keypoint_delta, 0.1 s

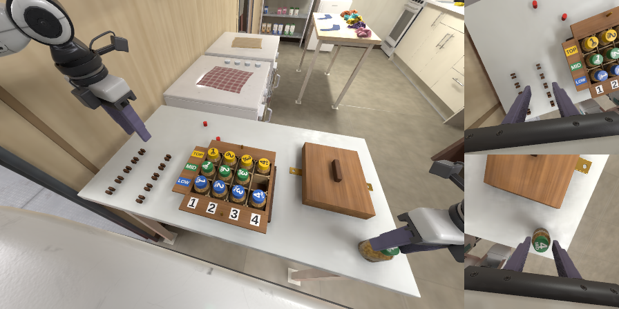R 366 419 67, 0 100 0, 100 0 -9, 51. L -268 312 331, 5 99 10, 89 0 -45, 51. Base. Head 15 51. Camera 501, 0 78 63, 100 0 0

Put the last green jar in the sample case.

R499505498500501503500501503 L500500500 B500500500 E500500
